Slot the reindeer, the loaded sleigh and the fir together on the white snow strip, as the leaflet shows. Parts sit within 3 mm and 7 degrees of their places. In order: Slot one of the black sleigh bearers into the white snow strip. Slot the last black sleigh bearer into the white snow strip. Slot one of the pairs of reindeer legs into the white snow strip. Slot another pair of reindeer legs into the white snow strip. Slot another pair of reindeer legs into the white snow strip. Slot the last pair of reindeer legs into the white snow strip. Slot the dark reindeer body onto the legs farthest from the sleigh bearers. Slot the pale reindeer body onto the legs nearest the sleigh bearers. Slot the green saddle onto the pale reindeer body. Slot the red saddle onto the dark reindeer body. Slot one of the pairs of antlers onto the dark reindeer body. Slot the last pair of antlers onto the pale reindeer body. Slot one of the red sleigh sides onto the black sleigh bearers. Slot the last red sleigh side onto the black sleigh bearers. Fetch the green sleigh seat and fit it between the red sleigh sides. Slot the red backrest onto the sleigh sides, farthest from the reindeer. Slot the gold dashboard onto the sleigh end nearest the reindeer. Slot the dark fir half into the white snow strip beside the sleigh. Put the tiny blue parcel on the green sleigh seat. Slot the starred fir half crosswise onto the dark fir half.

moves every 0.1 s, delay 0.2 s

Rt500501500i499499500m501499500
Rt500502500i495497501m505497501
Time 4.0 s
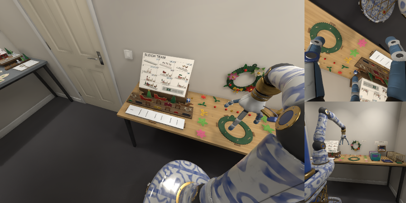C548 R609618327500600500404500528142t500418647i571541647m429541647e560536265 E516548

Rt500520506i482489506m518489506
Rt500527507i482490505m518490505
Rt500527506i481489504m519489504
Rt500528502i481489502m519489502
Rt500527500i481489501m519489501
Rt500522498i481489499m519489499
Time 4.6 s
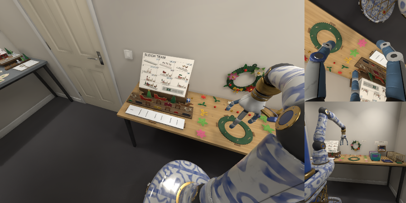C548 R609618327500600500404500528102t500443653i552530652m448530652e560536265 E516548

Rt500515497i482490498m518490498
Rt500511495i482490496m518490496
Rt500511495i486492496m514492496
Rt500508496i490494496m510494496
hold
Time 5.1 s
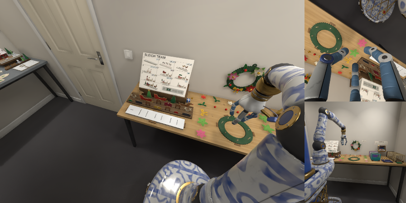C548 R609618327500600500404500528039t500475651i525515651m475515651e560536265 E516548

hold
B501503500
B505509500
B511519500
B516528500
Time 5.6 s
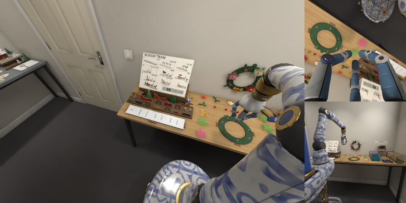C548 R609618327500600500404500528019t500483647i516509647m485509647e560536265 E516548

B521537500
B525545501
B528551501
B531555501
B533559500
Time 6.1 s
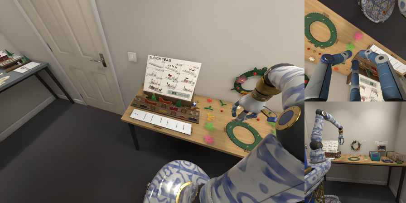C548 R609618327500600500404500528019t500483647i515509647m485509647e560536265 E517548

B534561500
B534561501
B533559501
B531556501
B528551500
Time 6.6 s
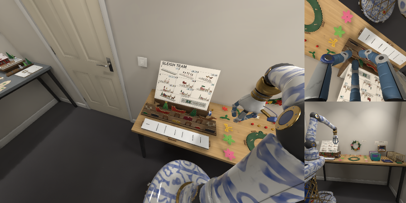C548 R609618327500600500404500528019t500483647i515509647m485509647e560536265 E516548

B525545500
B521537500
B517529501
B512521501
B506511500
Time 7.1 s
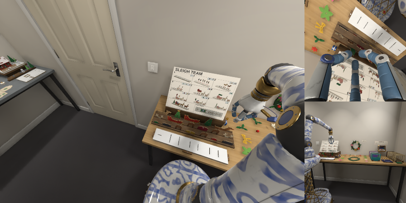C548 R609618327500600500404500528019t500483647i515509647m485509647e561536265 E516548

hold
hold
hold
hold
hold
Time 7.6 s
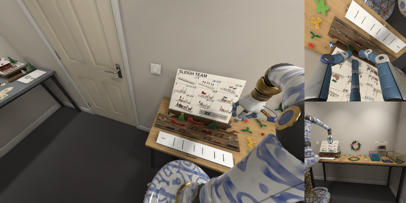C548 R609618327500600500404500528019t500483647i515509647m485509647e560536265 E516548

R500503500e500504500
R500510500e500510500
R500516500e500516500
R500521500e500520500
R500526500e501522501
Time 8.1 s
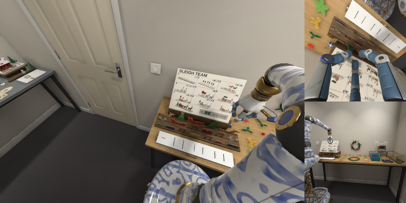C548 R609618327500600500404500528019t500483647i515509647m485509647e560536265 E516548

R500526500e501522501
R501523500e500521500
R500521500e500521500
R500521500e500521500
R500520500e500521500
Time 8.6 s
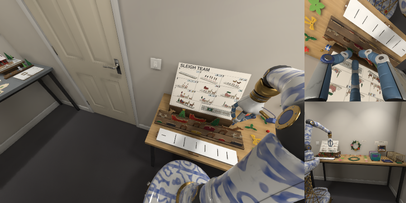C548 R609620327500600500404500528019t500483647i515509647m485509647e561536265 E516548

R500519500e500521500
R500520500e500521500
R500521500e500521500
R500520500e500521500
R500520500e500521500
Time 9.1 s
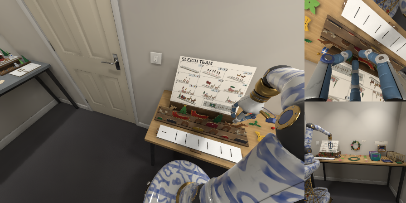C548 R609620327500600500404500528019t500483647i515509647m485509647e561536265 E516548

R500520500e500521500
R500521500e500521500
R500519500e499521500
R500515500e499521499
R500508500e499514498
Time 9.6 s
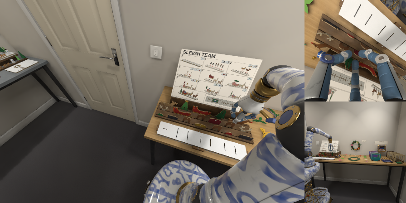C548 R609620327500600500404500528019t500483647i515509647m485509647e561536265 E516548

hold
hold
hold
hold
hold
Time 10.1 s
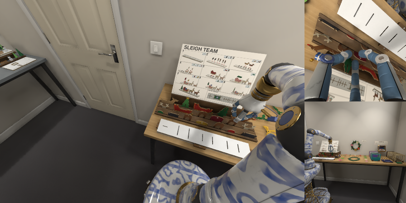C548 R609618327500600500404500528019t500483647i515509647m485509647e560536265 E516548

R497498501500502500500t500498499i501501499m499501499
R492496502500504500500
R483496505500507500500t500498500
R474498509500511500500
R465502512500517500500
R461504513500521500500
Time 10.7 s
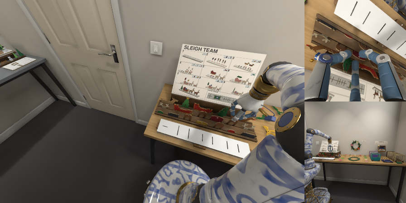C548 R606617328500600500406500534021t500481646i516509646m484509646e559536264 E516548

R459507513500524501500
R459508514500526501500
R460509514500528500500
R461509513500528500500
R462510512500528501500
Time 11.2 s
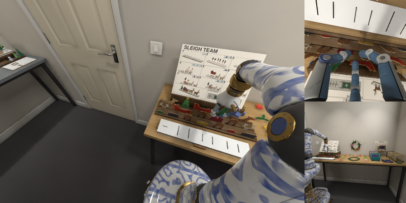C548 R586619335500600500425500567022t500481647i516510646m484510646e554535263 E516548

R463510512501528501500
R462510513501529501500
R462511513500528500500
R461512513500528501500
R461513513500528501500
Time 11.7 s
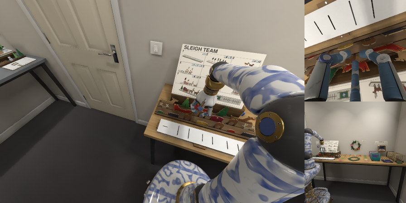C548 R566625342500600500468500595022t500481647i516510646m484510646e552535266 E516548

R460515513501527501500
R460516513500525500500
R464517512500521500500
R469519511501517501500
R481522506501510501500
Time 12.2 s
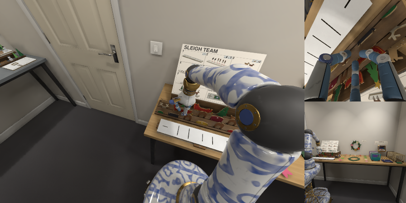C548 R545632349500600500516500599022t500481647i516510646m484510646e548538274 E516548

R492522502500505500500
R498518501
R500512500
hold
hold
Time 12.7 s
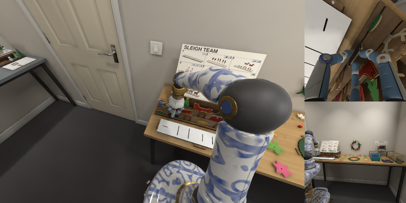C548 R536643352500600499533500594022t500481647i516510646m484510646e546541282 E516548

R500500500
hold
Rt500503500i498499500m502499500
Rt500505500i497498500m503498500
Rt500505500i497498500m503498500
Rt500505500i496498500m504498500
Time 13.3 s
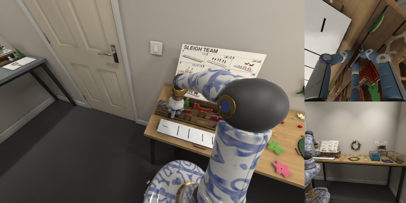C548 R536644352500600500533500595020t500482647i516509646m484509646e546541282 E516548

Rt500505500i496498500m504498500
Rt500505500i496498500m504498500
Rt500505500i496498500m504498500
Rt500501500i496497500m504497500
Ri496497500m504497500
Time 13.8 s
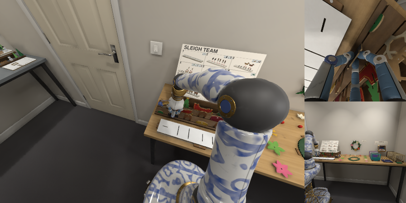C548 R536644352500600500533500595008t500489647i511507647m489507647e546541282 E516548

Ri495496499m505496499
Ri495496499m505496499
Rt500505498i496497498m504497498
Rt500508496i493495495m507495495
Rt500511494i489493492m511493492
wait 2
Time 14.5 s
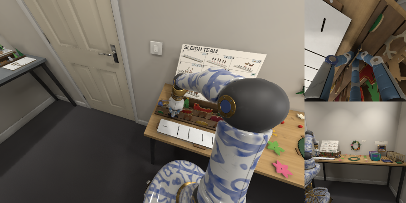C548 R536644352500600500533500595002t500490647i507505647m493505647e546541282 E516548

hold
R501496501
R501490500501499501500
R501483498502496501500
R502479495504492502500
R504483489507485503500
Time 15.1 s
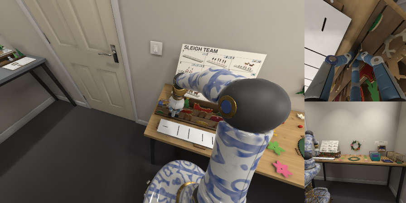C548 R536642352500600500532500595001t500490647i506505646m494505646e546540281 E516548

R505488483509478505500
R506493481510475505500
R507496482511475505500
R506498483511475506500
R506499484511474506500
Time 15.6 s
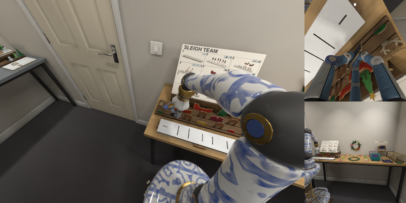C548 R538635346491599512503488599001t500490647i506505646m494505646e548535266 E516548

R506499485511474506500
R506500485511474506500
R506501484511474505500
R506502485511474505500
R506502485511474506500
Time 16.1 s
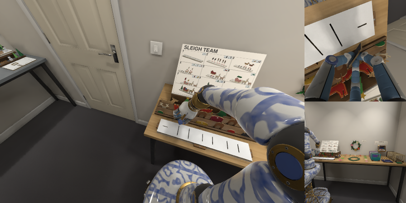C548 R540634338473593524463467587001t500490647i506505646m494505646e548533254 E516548

R507503485511474506500
R507504484511474505500
R506506484511475505500
R505509485510477505500
R505511487508480504500
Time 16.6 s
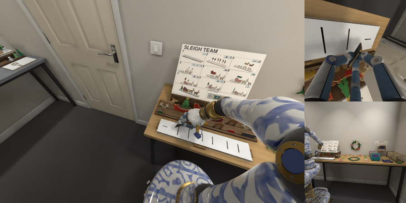C548 R543635330452584525434447553001t500490647i506505646m494505646e550533254 E516548

R503510492505487503500
R502508497503494501500
R500505499
R500502500
hold
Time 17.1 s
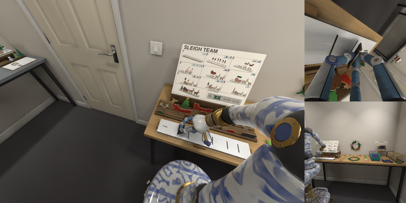C548 R544640324440578520427437526001t500490647i506505646m494505646e554534260 E516548

hold
R499502500500501499500
R499504501501501498500
R499504501
R499503501
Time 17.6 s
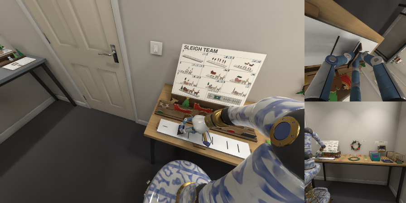C548 R544641324442578521426438526001t500490647i506505646m494505646e554534261 E516548

R500502500500500499500
R500502500499500497500
R498500500496500490500
R496498501494500483500
R493497502493500479500
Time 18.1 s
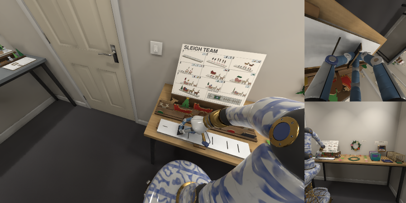C548 R544643325445581520423441526001t500490647i506505646m494505646e553534261 E516548

R493497503493500479500
R492498503493500479500
R492499502493500480500
R492500502493500480500
R493501503494500482500
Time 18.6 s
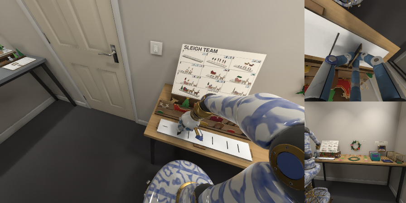C548 R542642325478597509408476531001t500491646i506505646m494505646e548533254 E516548

R494503503495501486500
R494503502497501490500
hold
hold
R500500500500500500500
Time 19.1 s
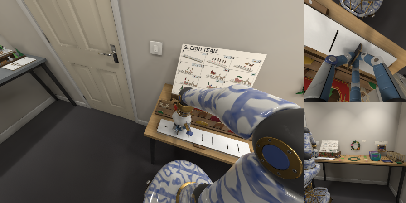C548 R539643326503600500405503533001t500491646i506505646m494505646e546534259 E516548

hold
hold
R500502500
R500504500t500506497i494495496m506495496
Rt500499499i502500499m498500499
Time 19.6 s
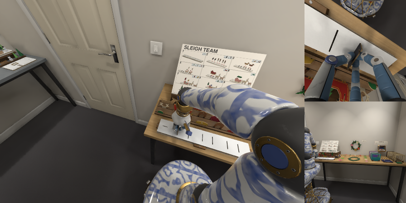C548 R539643326504600500406503533001t500491646i506505646m494505646e546534260 E516548

Rt500494500i507503500m493503500
R500500500t500494500i508503500m492503500
Rt500494500i508503501m492503501
R500499500t500498500i504501501m496501501
R500498500i501500500m499500500
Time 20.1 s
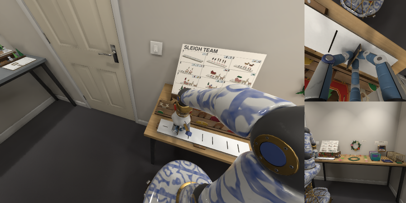C548 R539644326504600500406503533013t500485646i512507646m488507646e546534260 E516548

R500494500i499500500m501500500
R500489500i499500500m501500500
R500481500
R503475500500501500500
R516473498500506500500
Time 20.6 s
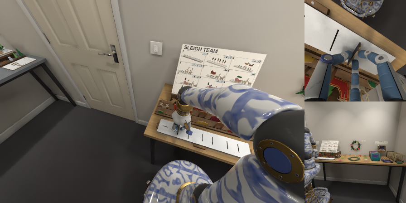C548 R539640326503600500406503533016t500484646i514508646m486508646e546534259 E516548

R531476497500511500500
R544482497500517500500
R551488496500521500500
R553492495500523500500
R552494495500524500500
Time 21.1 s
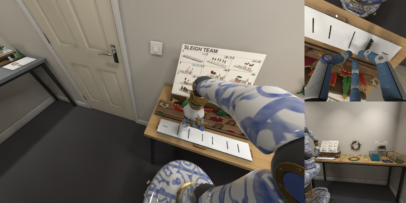C548 R553629325503600500413502550016t500484646i514508646m486508646e546533251 E516548

R551497495500526500500
R550498496500526500500
R548499496500526500500
R547500496500526499500
R548500495500526499500
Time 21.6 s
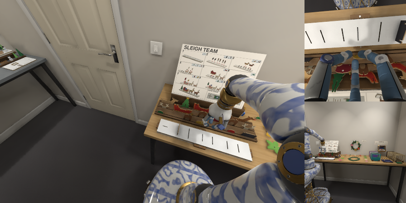C548 R580626323501600499444501583016t500484646i514508646m486508646e549533253 E516548

R548501496501526500500
R548502496501526500500
R548503496500525500500
R550504496500524499500
R551506496500524499500
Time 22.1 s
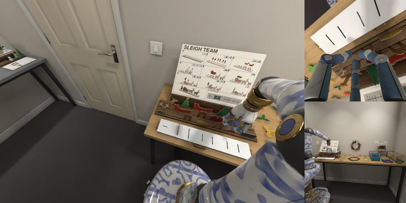C548 R605627320500600500488500599016t500484646i514508646m486508646e556535261 E516548

R550508495501522500500
R547512496501519500500
R537518497501514499500
R524524498500509499500
R512525499500505499500
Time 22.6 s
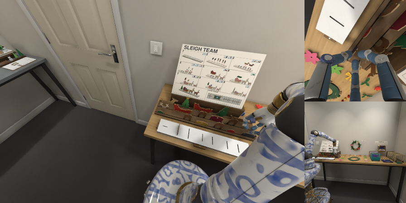C548 R630631318499600500527500596016t500484646i514508646m486508646e568540272 E516548

R504524500
R499518500
R499512500
R500506500
hold
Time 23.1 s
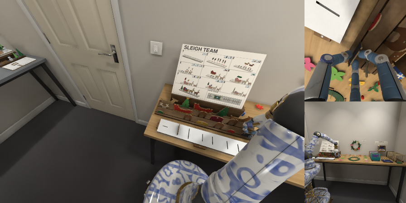C548 R635643318500600500533500594016t500484646i514508646m486508646e574544278 E516548

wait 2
R499500500t500504500i496498500m504498500
R499501500
Rt500504500i496498500m504498500
Rt500504500i496497500m504497500
Rt500504500i496497500m504497500
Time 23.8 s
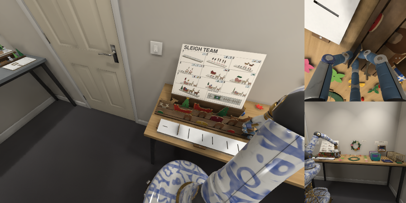C548 R635644318500600500533500594011t500486646i512507647m488507647e574544278 E516548

Rt500499500i495497500m505497500
Rt500499500i500500499m505497500
R500499500t500504499i497498498m504498498
R500495500t500508497i493496495m507496495
R499490500t500511495i489493493m510494492
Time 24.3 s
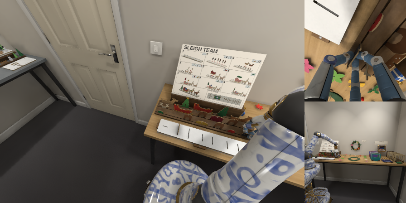C548 R635644318500600500533500594004t500487647i508505647m493505648e574544278 E516548

R495483500501497501500i489493493m510493492
R487479499503494502500m510493493
R474481499506488503500
R462487500508482504500
R458492500509478505500
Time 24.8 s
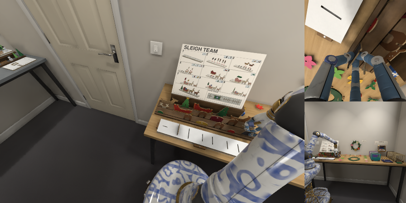C548 R632638318499600502529499596001t500490646i506504646m494504646e572542275 E516548

R457495500510476505500
R458497500511475506500
R460499501511474507500
R461500501512474507500
R462500501512474506500
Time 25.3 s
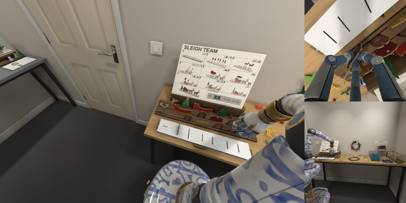C548 R611633318488598516492483598001t500490646i506504646m494504646e562536262 E516548

R462500500512474506500
R463501501511474507500
R462502501511474507500
R462502501511474506500
R460503501511475506500
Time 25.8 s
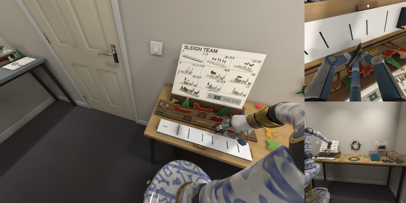C548 R590634319467591526452461578001t500490646i506504646m494504646e558534258 E516548

R460504501511476506500
R461506501510478505500
R464507501508481505500
R470508501506486504500
R477510501505490503500
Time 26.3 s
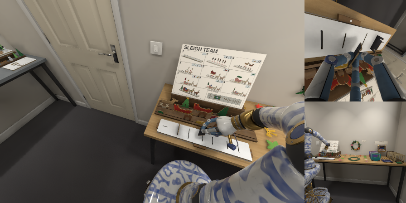C548 R569635320448582524429443542001t500490646i506504646m494504646e557534258 E516548

R487510500503494501500
R496508500
R499505500
hold
Rt500509495m509494494
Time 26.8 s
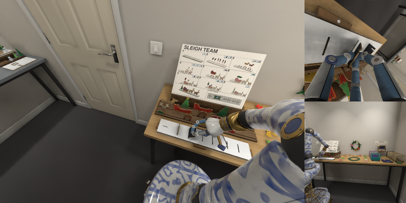C548 R559640320441578520426438526001t500490646i506504646m494504646e558535261 E516548

hold
hold
R500502500
R499505500499499499500
R500505500
